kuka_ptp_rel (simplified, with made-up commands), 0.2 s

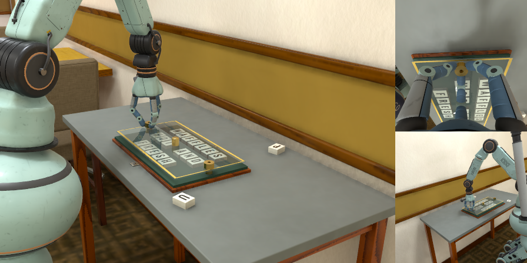R joints -14 26 117 -5 28 66, 394 107 50, 0 0 -100, 68 -73 0, 20, tips 0 -18 147, 17 9 146, -15 9 147. Torso joints 240. Base. Camera -435 -941 498, 66 67 -34, 71 -71 0

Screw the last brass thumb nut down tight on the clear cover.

PTP_REL {A1 -0.14, A2 0.03, A3 -0.04, A4 -0.15, A5 0.23, A6 25.83}
GRIP(5.4)
